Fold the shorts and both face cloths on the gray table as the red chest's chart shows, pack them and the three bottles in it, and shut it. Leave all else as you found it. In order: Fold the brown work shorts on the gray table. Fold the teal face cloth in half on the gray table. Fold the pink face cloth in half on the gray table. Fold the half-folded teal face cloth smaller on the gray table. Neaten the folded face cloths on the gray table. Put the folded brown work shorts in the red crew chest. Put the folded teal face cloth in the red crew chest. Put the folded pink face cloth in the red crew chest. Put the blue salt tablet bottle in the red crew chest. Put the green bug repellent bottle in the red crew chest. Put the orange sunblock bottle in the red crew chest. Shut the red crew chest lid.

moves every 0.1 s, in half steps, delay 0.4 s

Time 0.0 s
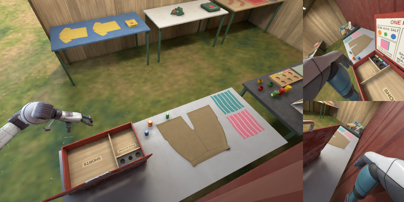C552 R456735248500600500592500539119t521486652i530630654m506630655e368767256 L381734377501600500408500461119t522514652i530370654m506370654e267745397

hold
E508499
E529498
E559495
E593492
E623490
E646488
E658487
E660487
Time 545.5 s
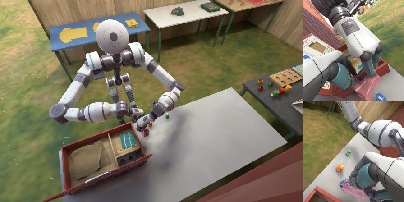C552 R474787423503599488591502541000t520549654i530562655m505564655e337738405 L482787405495600498591506541000t522451652i530430654m506430654e559776505

R489524496500502500500 L489522496500502500500
R488524493 L487524495
R486524492 L486524492
R484522491 L484524491
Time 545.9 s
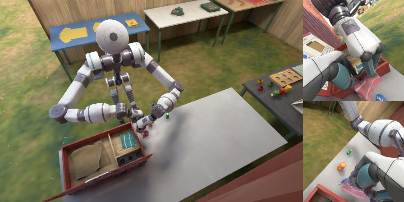C552 R472791422503599488591502541000t520549654i530562655m505564655e335740406 L481791404495600498591506541000t522451652i530430654m506430654e558778505

R482520492 L483520490
R478518490 L480518491
R475518490 L475516490
R474518490500502500500e473498510 L472518489
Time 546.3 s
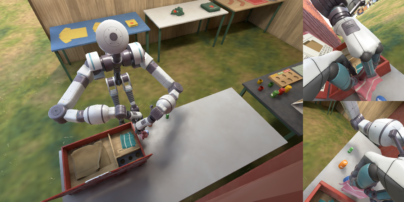C552 R470795421503599488592502540000t520549654i530562655m505564655e333742407 L478796403495600498591506540000t522451652i530430654m506430654e557780504

R474516490 L473516487498502499500
R473514487 L473516487
R472516489 L472514489
R470516488 L472516489
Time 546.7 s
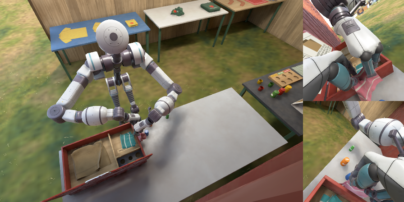C552 R465800419503599488592502540000t520549654i530562655m505564655e327743410 L473800401495600499591506540000t522451652i530430654m506430654e553783501

R472516489 L472518489
R474518490 L472520489
R474520490 L472520489500502500500
R474522490500502500500 L475520488
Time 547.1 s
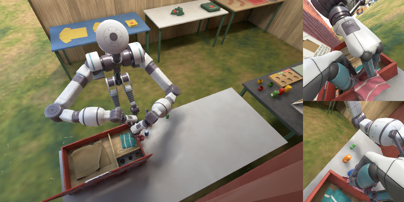C552 R460803417503599488592502539000t520549654i530562655m505564655e323744411 L468803399495600498592505539000t522451652i530430654m506430654e550784499

R474522490 L474522490
R474524490 L475524490
R477524491 L475524490
R478524490 L475524490
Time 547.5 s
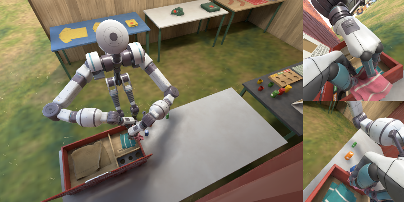C552 R455806414503599488592502539000t520549654i530562655m505564655e318745414 L463807396495600498592505539000t522451652i530430654m506430654e547786496

R478526490e483498509 L478526490
R477526491 L480526491
R479526492500502500500 L480526491499502502500
R481526493 L479524492
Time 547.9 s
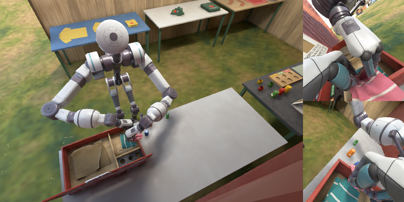C552 R449812412503599488592502539000t520549654i530562655m505564655e312746417 L457812394495600498592505538000t522451652i530430654m506430654e542789493

R479526492 L481526493
R482524492 L481526493e488504493
R481524493 L481526493
R481524493 L480522491
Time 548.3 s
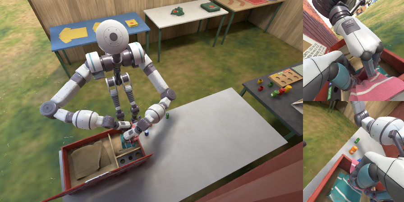C552 R445816410503599488592502538000t520549654i530562655m505564655e310746419 L453817392495600498592506538000t522451652i530430654m506430654e539790492

R479524492 L482522492
R480522491 L482520492
R482520492 L481520493
R482518494 L479518492500502500500
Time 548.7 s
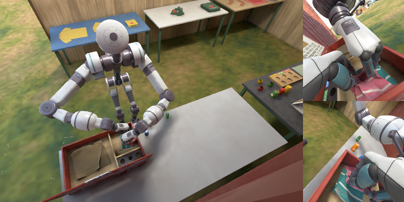C552 R441821409503599488593502538000t520549654i530562655m505564655e307748421 L449822391494600498592506538000t522451652i530430654m506430654e536792491

R481514493 L480516491
R479512492 L482512492
R480510491 L481512493
R481510493 L481508493
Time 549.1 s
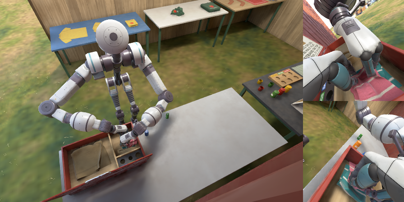C552 R437826407503599488593502538000t520549654i530562655m505564655e305749423 L445826389494600498592506538000t522451652i530430654m506430654e533794490

R481506493 L481506493
R483504493 L483504493
R490502494
L497500498
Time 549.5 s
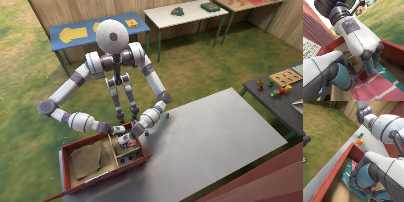C552 R433829405503599488593502538000t520549654i530562655m505564655e301749425 L441829387494600498593506537000t522451652i530430654m506430654e529795487

L500500500
hold
hold
hold
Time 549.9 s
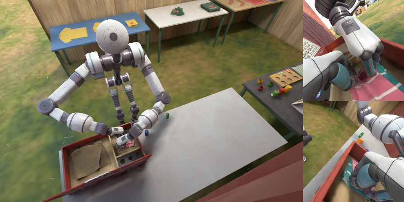C552 R430830404503599488593502538000t520549654i530562655m505564656e300749427 L438830386494600498593506537000t522451652i530430654m506430654e527795486

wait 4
R502498501t503519493i499491496m501494496 L500498500t500489496i499509497m500503499
R503496502t502513496i500494498m501496498 L502496501t500495498i499504498m500501499
R503494502t502503499i500506501m501502499 L504494500t499506501i499496500m500495501
R503492502t502496499i500509500m501506499 L504492500t499512501i500490500m500490500
R502488501t501491499i499508498m501510499 L503488502t499517501i500486501m499487501
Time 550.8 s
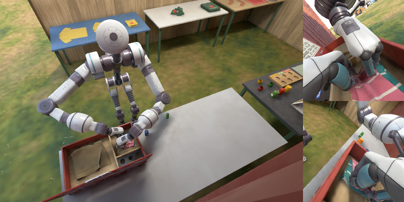C552 R430830404503599488593502538000t520549654i530562655m505564655e300749426 L438830386494600498593506537000t522451652i530430654m506430654e527795486

R502484501t501486499i500515499m501514499 L502484501t500512500i500490500m500491500
R500480500t500487500i500514500m500512500 L502480501t500505500i500496500m500496500
R500474500e499484497 L500474500
R500468500 L500468500
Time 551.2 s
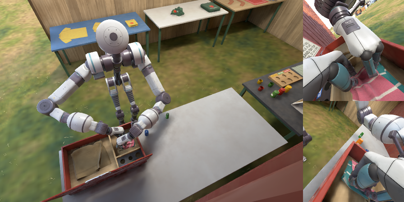C552 R431829405503599488593502538000t521550654i530566656m506567655e300749426 L438829386494600498593506537009t522456653i530427654m506426654e528795486

R500460500 L500462500
R500458500 L500458500
R501452498 L500454500
R500450500 L501452498
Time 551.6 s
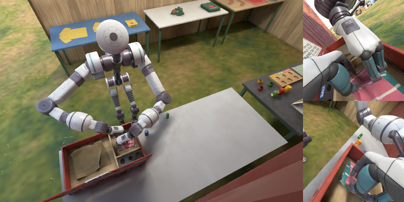C552 R431824405503599488593502537027t522535653i530581655m506582654e299746426 L439824387494600498593506537029t521467653i530417654m506417654e529793485

R497448501t500499500i500501500m500501500 L503450499
R496448502 L505450499
R493446500i500501500m500501500 L505446499t500502500i500498500m500499500
R487448502t500499500i500501500m500501500e488474505 L509448496e511470485
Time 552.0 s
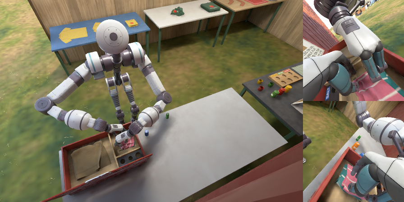C552 R431814405503599488593502538028t522534653i530582655m506582654e298743426 L439815387494600498593506537029t521466653i530418654m506417654e530789483

R482450503t500498500i500502500m500502500 L514452496t500502500m500498500
R476458505i500502500m500502500 L525460493t500502500i500499500
R468470507 L530472492t500502500i500498500m500498500
R463484509t500498500i500502500m500502500 L537486489t500502500m500498500
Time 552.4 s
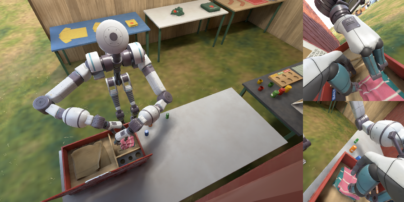C552 R430805405503599488593502538029t522533653i530583655m506583654e297740427 L440806386494600498593506537029t521467653i530417654m506417654e531786481

R463494509 L537500489t500502500i500498500
R465504508t500497500i500503500m500502500 L531508490t500502500i500498500m500498500
R471506506i500502500m500502500 L525510493
L515508495
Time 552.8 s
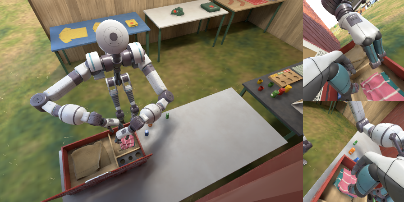C552 R425796406503599488593502538033t521532653i530585655m506585654e293736430 L444798385494600498593506537034t521469653i530415654m506415654e533781480

R495502501 L505504499
R500500500
hold
L502500501t500502500i500498500m500498500
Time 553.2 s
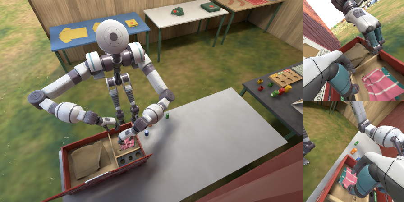C552 R418796408503599488593502538039t521529653i530588655m506588654e286735436 L451799383494600498593506537038t521471653i530412654m506413654e535781481

L509498508501496498500
L519496515501494498500
L526494522501492498500t501503500i500498500m500498500
L531494527501490498500
L533494531501490498500t500503500i500497500m500497500
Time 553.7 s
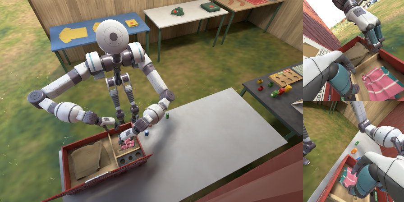C552 R417796408503599488593502538039t521529653i530588655m506588654e286735436 L451799383494600498593506537040t521472653i530411654m506411654e536781482

L535494532501490498500t500502500i500498500m500498500
L538494534501490498500t500503500i500497500m500497500
L539494536501490498500t500502500i500499500
L543496538501490498500t500504500i500497500m500497500
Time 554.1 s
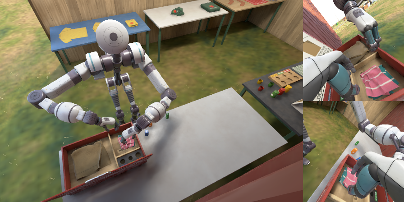C552 R417796408503599488593502538039t521529653i530588655m506588654e286735436 L457798388496600499590504543045t522475653i530409654m506409654e542781487

L543498541501490498500t500502500i500499500m500499500
L545498542503490499500t500504500i500496500m500497500e540494546
L545500542504490498500t500501500i500498500m500499500
L548502541502490497500t500504500i500496500m500496500
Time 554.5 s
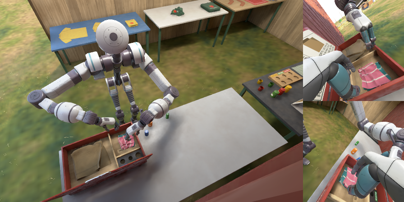C552 R417796408503599488593502538039t521529653i530588655m506588654e286735436 L464797394497600498587503549051t521477653i530406654m506406654e547782493

L547508543501490498500
L547514543501490498500
L544520544501492498500
L540528539501494498500
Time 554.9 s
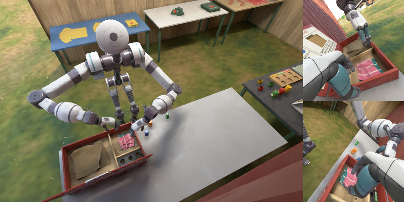C552 R417796408503599488593502538039t521529653i530588655m506588654e286735436 L473796403499600499584502555057t521481653i530403654m506404654e555781503

L536538534
L526548527
L520556518
L510558510
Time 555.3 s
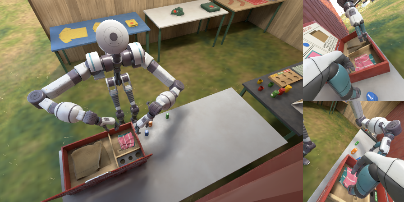C552 R417796408503599488593502538039t521529653i530588655m506588654e286735436 L483799413500600499579500561062t521483653i530401654m506401654e563782518

L506556506
L502552504
L501550503
L501546503
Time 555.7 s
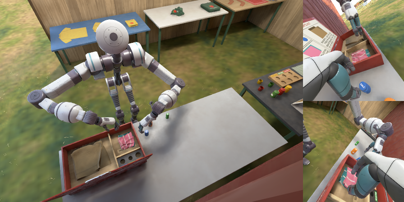C552 R417796408503599488593502538039t521529653i530588655m506588654e286735436 L488810417500600500579500561062t521483653i530401654m506401654e565785526

L500542500
L501538498
L500532500
L499520502
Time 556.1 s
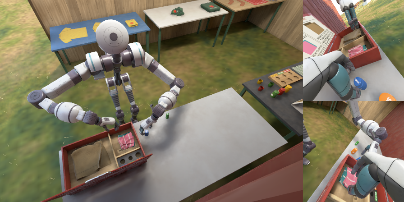C552 R417796408503599488593502538039t521529653i530588655m506588654e286735436 L489819418500600500579500561062t521483653i530401654m506401654e564788528

hold
hold
hold
Lt500496500i500503500m500503500
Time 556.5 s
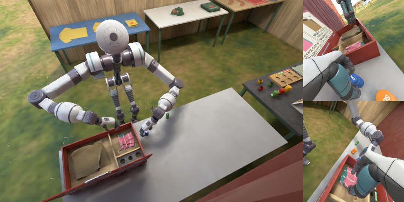C552 R417796408503599488593502538039t521529653i530588655m506588654e286735436 L489827418500600500579500561062t521483653i530401654m506401654e562791530

Li500502500m500501500
Lt501492500i500504500m500502500
Lt500498500i500502500m500502500
Lt500497500i500502500
Lt500493499i500506499m500504499
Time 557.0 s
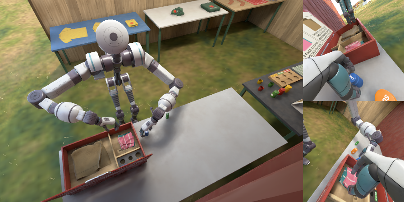C552 R417796408503599488593502538039t521529653i530588655m506588654e286735436 L489828418500600500579500561058t521481653i530403654m506402654e562791530

Lt500499500i500503500m500502500
Lt500499500i500503500m500505500
Lt500499500m500501500
Lt500501500
Lm500500501
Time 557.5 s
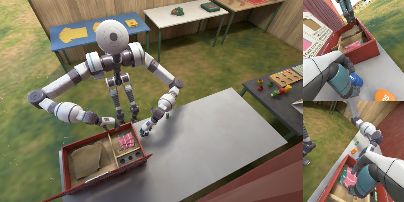C552 R417796408503599488593502538039t521529653i530588655m506588654e286735436 L489828418500600500579500561050t521476653i530406654m506405654e562791530

Lt500496500i500503500m500502500
Lt500500501i500500501m500501500
Lt500497501i500503501m500503500
Lt500498500i500503500m500505500
hold
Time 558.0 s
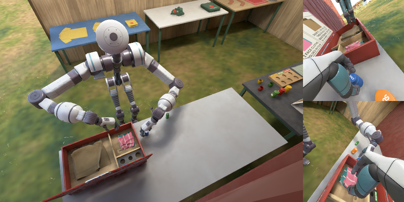C552 R417796408503599488593502538039t521529653i530588655m506588654e286735436 L489828418500600500579500561046t521475653i530409654m506407654e562791530

Lt500494499i500505499m500501500
Lt500499500i500501500m500501500
Lt500497500i500504500m500504500
Lt500497500i500504500
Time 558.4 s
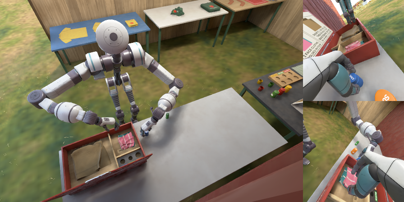C552 R417796408503599488593502538039t521529653i530588655m506588654e286735436 L489828418500600500579500561041t522472654i530412655m506411654e562791530

Li500505500m500505500
Lt500501500i501500500m500505500
Li500499500m500505500
Lm500505500
